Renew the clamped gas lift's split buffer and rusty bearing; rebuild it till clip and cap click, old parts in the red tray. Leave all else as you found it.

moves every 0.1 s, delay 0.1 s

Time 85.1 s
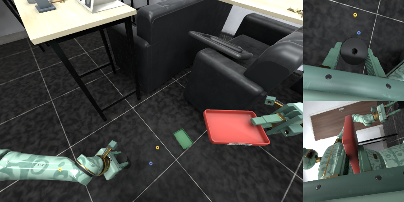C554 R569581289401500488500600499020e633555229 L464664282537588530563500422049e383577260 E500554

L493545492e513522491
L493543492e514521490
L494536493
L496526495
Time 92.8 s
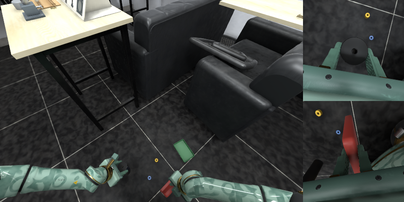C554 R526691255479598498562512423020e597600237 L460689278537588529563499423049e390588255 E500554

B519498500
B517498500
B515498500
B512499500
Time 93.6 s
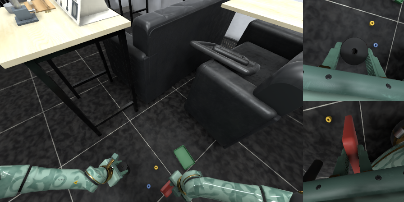C554 R526691255479598498562512423020e597600237 L460689278537588529563499423049e390588255 E500554

hold
E500505
E500523
E500546
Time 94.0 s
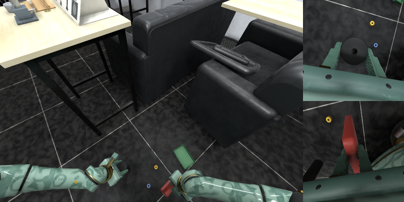C555 R525690255479598498562512423020e597600238 L460689278537588529563500423049e390588255 E500556

E500559
E500551
hold
hold
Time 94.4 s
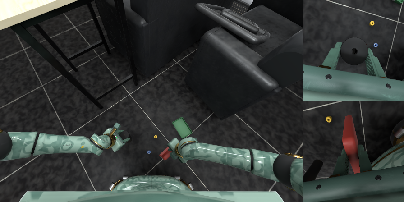C567 R526687259479598498562512423020e597597241 L460686282537588529563500423049e390585259 E500568

hold
hold
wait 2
R499500499 L501499499
R492505498 L508503496
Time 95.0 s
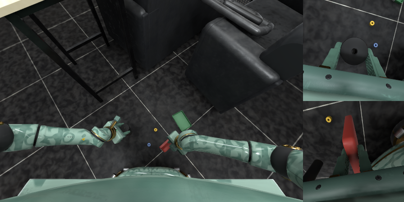C568 R525687259479598498563512423020e597597242 L460685282537588530563500423049e390585259 E500569

R484510495 L515508493
R478514494 L522512490
R477515493 L525514488
R477516494 L528515486
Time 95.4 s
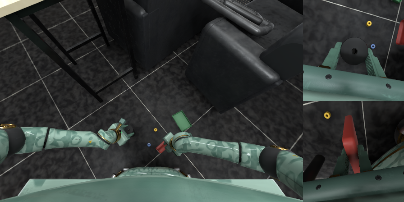C568 R518693257479598498563512423020e588601241 L468691278537588530563500423049e397591257 E500569

R478517494 L527515487
R481520495 L525516488
R485521495 L523517489e527515495
R490522497 L519519490e526513495
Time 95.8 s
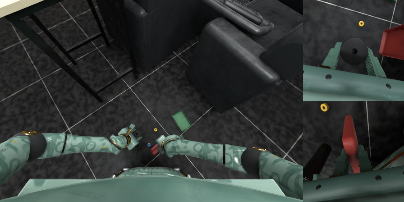C568 R510702255479598498562512423020e578605240 L479699274537588530563500423049e408598253 E500569

R493523498 L514521492
R497522499 L508522494
R499519500 L505521497
R500511500 L502519498
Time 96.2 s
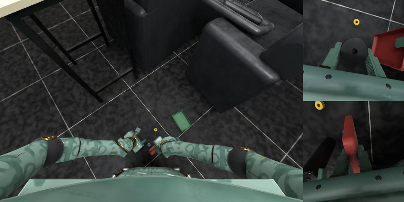C568 R508711254478598498562512423020e569607241 L483708272537588530563500422049e418603250 E500569

R500504500 L500516498
L499508500
L499502499
hold
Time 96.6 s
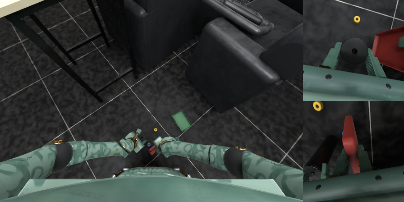C568 R508712254479598498562512423020e568607241 L483713271537588530563500423049e423605247 E500569

hold
R500502500 L500501500
R500505500 L500504500
R500506500 L500506499
R501506500 L499506500
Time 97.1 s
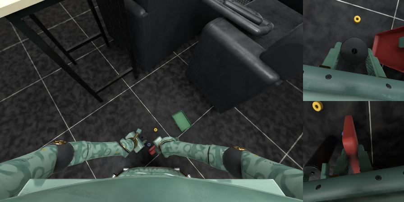C568 R507714254479598498562512423020e566607241 L483714272537588530563500423049e425606246 E500569

L500503499
hold
hold
hold
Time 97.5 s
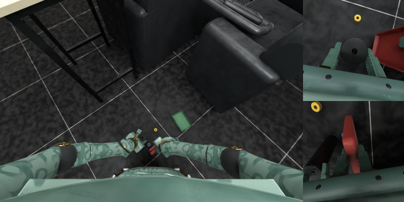C568 R508715254479598498562512423020e565607241 L483716271537588530563500423049e426606245 E500569

hold
L500499500
L500501500
hold
L500501499
L500501500
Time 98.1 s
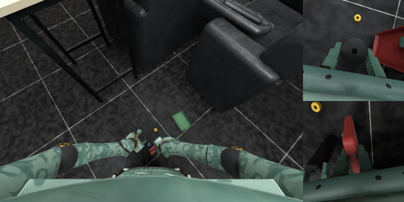C568 R508715254479598498562512423020e565607241 L483717271537588530563500423049e427606245 E500569

L500501500
L500501500
L500501499
L500501499
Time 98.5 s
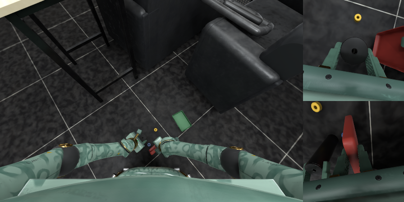C568 R508715254479598498562512423020e565607241 L484718272537588530563500422049e428607244 E500569

L500498500
L499498500
hold
L500499500
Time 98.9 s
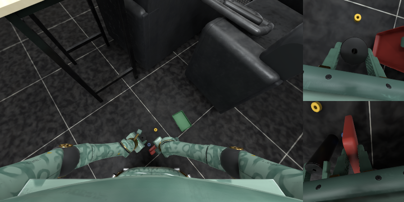C568 R508715254479598498562512423020e565607241 L483717271537588530563500423049e428606244 E500569

hold
hold
hold
R500500500
R500501500
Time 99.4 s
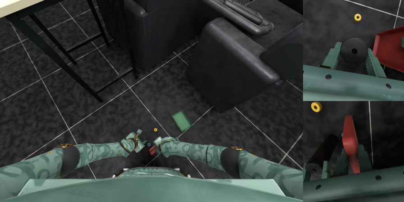C568 R508715254479598498562512423020e565607241 L484718272537588530563500423049e428607244 E500569

R500502500
hold
R500501500
R500502500
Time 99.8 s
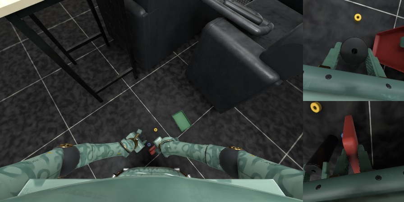C568 R508716254479598498562512423020e564607241 L484718272537588530563500423049e428607244 E500569

R500502500
R500501500
R500501500
R500502500
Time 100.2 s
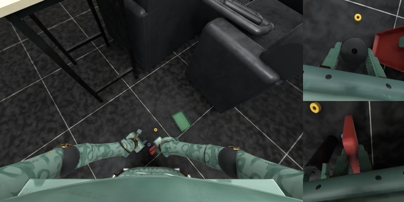C568 R508717254479598498562512423020e563607241 L484718272537588530563500423049e428607244 E500569

R500502500
R500502500
hold
R500501500
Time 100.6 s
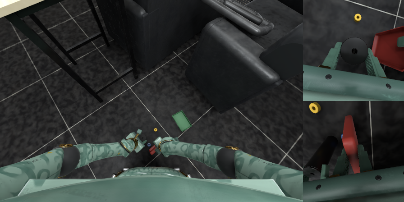C568 R508718254479598498562512423020e562607241 L484718272537588530563500423049e428607244 E500569

R500502500
R500502499
R500502499
hold
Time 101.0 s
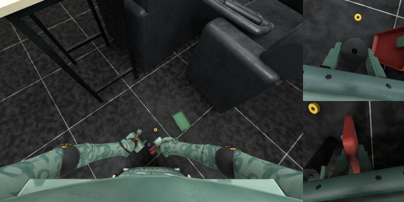C568 R508719255479598499562512423020e561607241 L484718272537588530563500423049e428607244 E500569

R500499500
hold
hold
hold
hold
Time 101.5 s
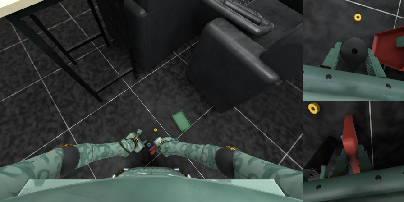C568 R508719255479598498562512423020e561607241 L484718272537588530563500423049e428607244 E500569

hold
R500500500
L500499500
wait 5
L499500499
hold
hold
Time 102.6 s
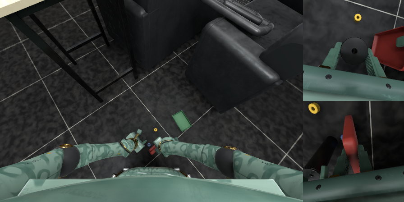C568 R508719255479598498562512423020e561607241 L483718272537588530563500423049e428607244 E500569

hold
L500499499
R500499500
R499499501 L501498499
R498499502 L502498499
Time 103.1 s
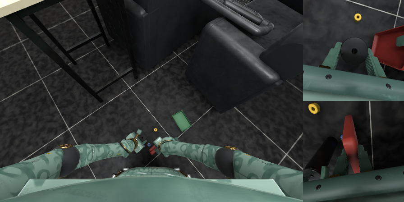C568 R508719255479598498562512423020e561607241 L483718271537588530563500423049e428607244 E500569

R497499503 L504498498
R497499503 L505498497
R496499504 L505499496
R497499504 L505499496
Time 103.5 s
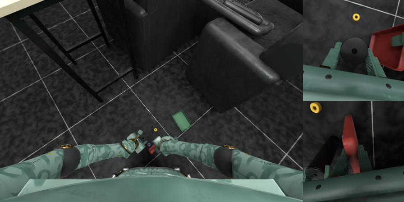C568 R506719256479598498562512423020e559607242 L485718270537588530563500423049e429607244 E500569

R497499504 L505498496
R497499503 L504498496
R497499503 L504499497
R498500503 L503499498
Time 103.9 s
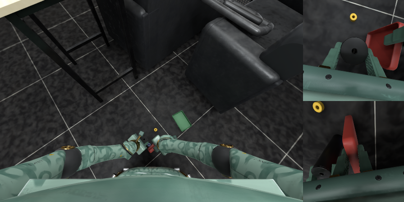C568 R505719257479598498562512423020e558607243 L487718269537588530563500423049e430607243 E500569

hold
hold
R500499500
hold
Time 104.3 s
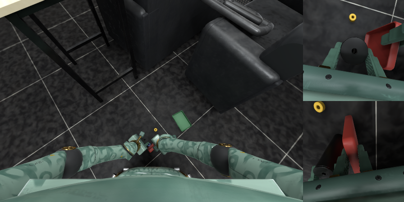C568 R505719258479598498563512423020e557607243 L487718268537588530563500423049e431607242 E500569

hold
hold
R499499501 L501499498
R498499502 L502499497
hold
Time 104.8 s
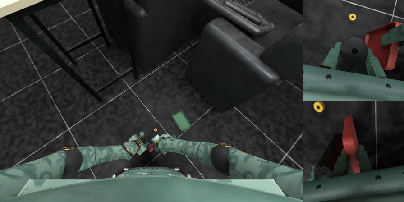C568 R505719258479598497563511423020e557607244 L487718268536588531563501423049e431607242 E500569

hold
hold
R499497502e500498496 L501496500e499498494
R499489503502500502500e500492491 L500489501e499493480
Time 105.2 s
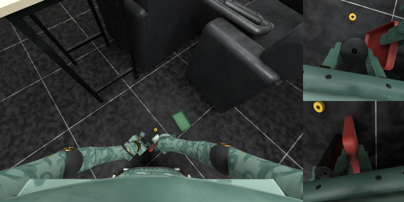C568 R505719258480598497563511423020e556607243 L488718268536588531563501423049e431607241 E500569

R498481504e498484487 L500481501e502486472
R499478503502501501500e495479486 L499477500e505481473
R498481499e493481486 L500480497499500499500e507482479
R499489497e494489488 L501489495e509489485
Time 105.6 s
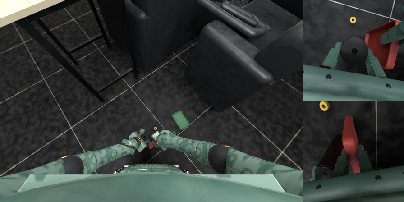C568 R505719264479598498563512423020e554608243 L487718274536588531563501423049e433609236 E500569

R499497497500500501500e497497492 L502497495499500499500e506497491
Re501502496
hold
hold
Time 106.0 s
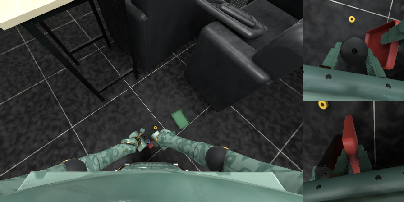C568 R505720263479598497563511423020e553608242 L488718273536588530563501423049e434609233 E500569

hold
hold
B501498500
B503494500
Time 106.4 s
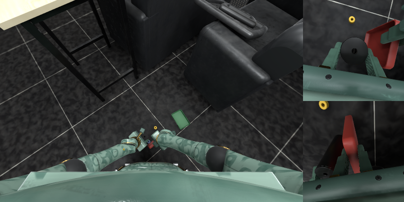C568 R505720264480598498563511423020e553608242 L488718274536588530563501423049e435609234 E500569

B507488500
B511482500
R499499501 B514476500
B517471500
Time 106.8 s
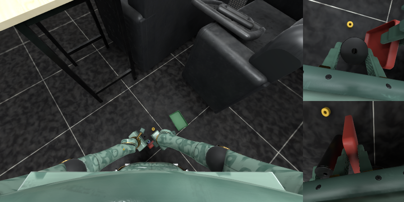C568 R505720264480598498563511423020e553608242 L488718274536588530563501423049e435609233 E500569

L501498499 B520466501
B523462501
B525458500
B526456500
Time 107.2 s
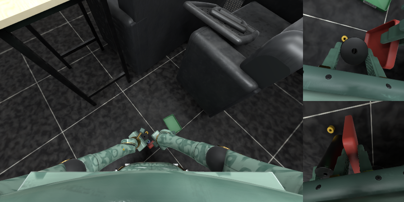C568 R505720264480598498563511423020e553608242 L488718274536588530563501423049e434609233 E500569

B527454501
B527453501
B527454500
B526455500
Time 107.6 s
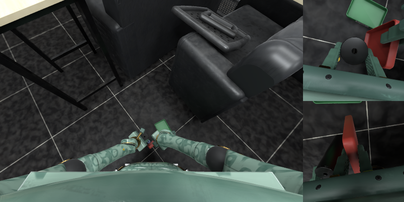C568 R505720264479598498563511423020e553608242 L487718273536588530563501423049e434609233 E500569

B525457500
B524459500
B522463501
B520467501
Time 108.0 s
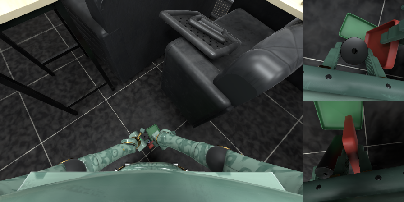C568 R505720263479598497563511423020e553608242 L487718273536588530563501423049e434609233 E500569

B516472500
B513478500
B510484500
B506490500
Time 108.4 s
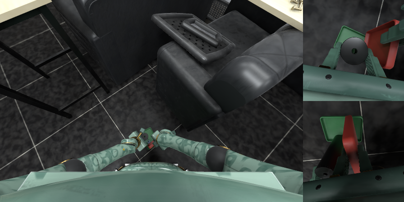C568 R505720264479598497563511423020e553608242 L487718274536588531563501423049e434609233 E500569

hold
hold
hold
hold
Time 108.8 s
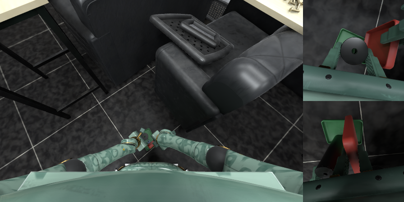C568 R505720264479598498563511423020e553608242 L488718273536588530563501423049e434609233 E500569

R500503500500500500500 L500502500500500500500
R500506500 L500505500
R500508500 L499507500
R500507500 L500506499
